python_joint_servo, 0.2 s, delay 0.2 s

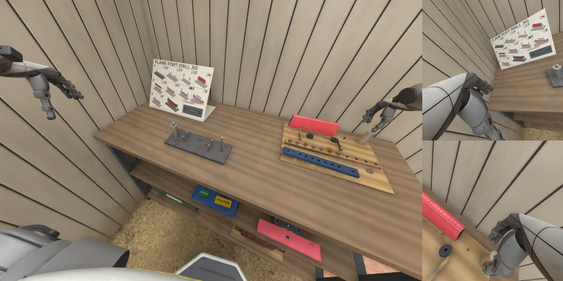R joints 72 70 -70 66 83 -52 20, 792 -554 128, 0 0 -100, 100 -9 0, 51, tips 13 17 134, 26 84 136, 7 84 136, -11 43 71. L joints -10 81 49 129 79 -102 45, 415 561 284, 0 0 -100, -94 -35 0, 104, tips 9 10 133, 25 -112 135, 6 -113 135, -11 -113 131. Torso joints 659. Base. Camera 134 20 511, 70 17 -69, 24 -97 0
right.servo_j([1.263, 1.221, -1.221, 1.145, 1.451, -0.914, 0.350])
right.gripper.move(0.051)
right.move_thumb(0.013, 0.017, 0.134)
right.move_index(0.026, 0.084, 0.136)
right.move_middle(0.007, 0.084, 0.136)
right.move_ring(-0.011, 0.043, 0.071)
left.servo_j([-0.178, 1.416, 0.862, 2.257, 1.371, -1.777, 0.791])
left.gripper.move(0.104)
left.move_thumb(0.009, 0.010, 0.133)
left.move_index(0.025, -0.112, 0.135)
left.move_middle(0.006, -0.113, 0.135)
left.move_ring(-0.011, -0.113, 0.131)
torso.move(0.659)
base.move(0.000, 0.000, 0.000)

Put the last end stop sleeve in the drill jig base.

right.servo_j([1.251, 1.152, -1.214, 0.933, 1.530, -0.887, 0.170])
right.gripper.move(0.052)
right.move_thumb(0.013, 0.016, 0.134)
right.move_index(0.025, 0.084, 0.135)
left.servo_j([-0.182, 1.408, 0.859, 2.262, 1.364, -1.775, 0.790])
torso.move(0.662)
